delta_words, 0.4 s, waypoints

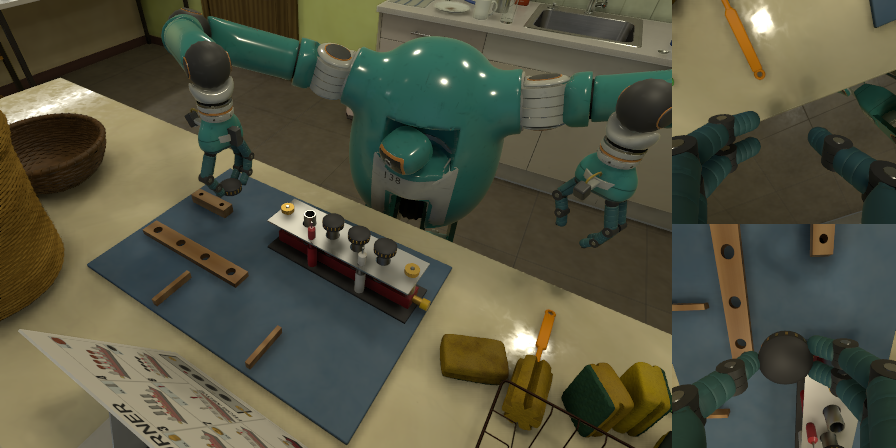R -198 502 667, 0 100 0, 53 0 85, 36, tips 0 -27 145, 12 26 146, -12 26 147. L 437 493 543, 0 100 1, -53 -1 85, 37, tips 0 28 146, 12 -27 147, -12 -26 146. Base. Camera 683, 2 67 74, 100 -2 0

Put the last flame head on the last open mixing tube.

R right 132 up 1 near 17 tipaway 0 close 14t500511497i500493498m500490497 L right 0 open 1t500500500i500500499m500500500 B500500500
